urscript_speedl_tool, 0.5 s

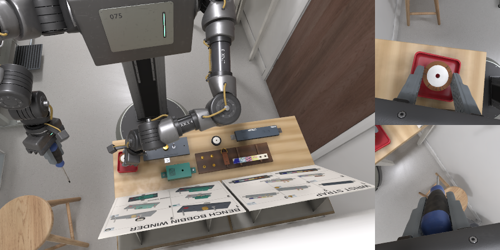R -381 760 250, 1 94 -35, -22 -33 -92, 29. L -200 941 307, -42 91 -3, -7 0 100, 43. Base. Camera 1002, 5 90 44, 100 -5 0

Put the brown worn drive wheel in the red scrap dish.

speedl(in_tool([0.000, 0.000, 0.000, 0.00, 0.00, 0.00]), a=5) # right
rq_move(252) # right
speedl(in_tool([-0.031, -0.001, 0.062, 0.00, 0.00, -0.01]), a=5) # left
rq_move(179) # left
set_base([0.000, 0.000, 0.000])
